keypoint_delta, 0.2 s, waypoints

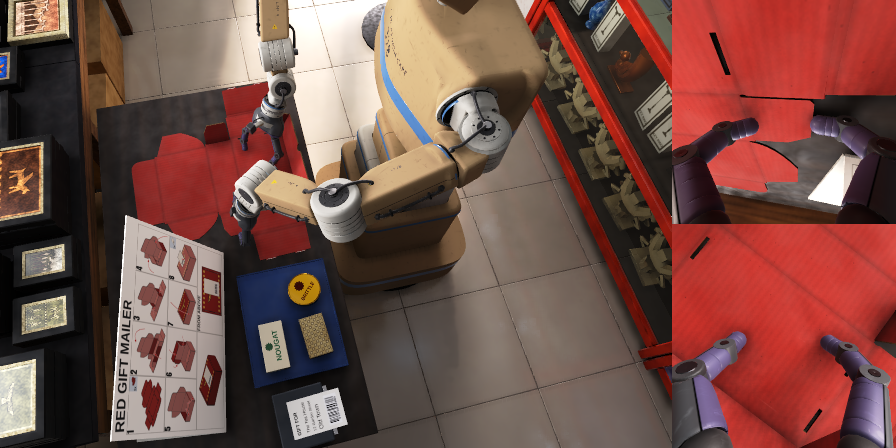R -166 1172 701, -31 88 -36, -77 -1 64, 76, tips 0 -47 146, 0 46 147. L -204 1186 504, -29 95 10, 24 17 -96, 47, tips 0 32 130, 0 -31 131. Base. Camera 1191, 4 92 39, 100 -4 0

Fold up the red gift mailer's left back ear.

R499507501507500496499502501t500500501i500500501 L499490503499499506501500497t500499500i500500500
